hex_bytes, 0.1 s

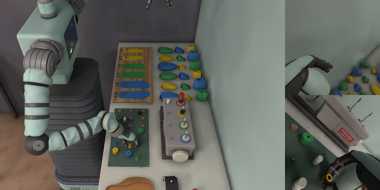R -59 1008 692, 0 100 0, 98 0 -19, 11, tips 13 26 104, 21 50 105, 5 49 105. L 75 526 1139, 0 100 0, -100 0 1, 81, tips 13 10 103, 18 -89 104, 3 -90 105. Base. Camera 1873, 0 70 72, 100 0 0

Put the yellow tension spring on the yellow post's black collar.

7FF800799800800800F3A8008008007F47EE8018007ED802800800800800800800000800800800800800800800800800800800800
